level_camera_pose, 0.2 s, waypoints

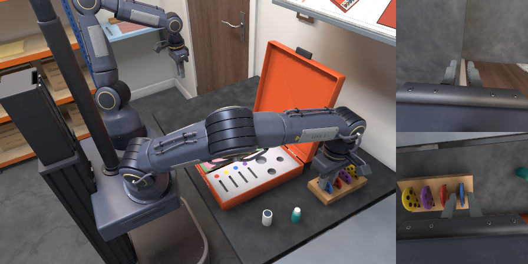R 311 672 510, 0 100 0, -90 0 -43, 22. L -135 583 1083, 0 100 0, -43 0 90, 22. Base. Camera 725, -7 65 76, 99 10 0
R578668378500600500410500457022 L466646521500600500457500590022 B500500500

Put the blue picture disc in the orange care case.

R578668378500600500410500457000
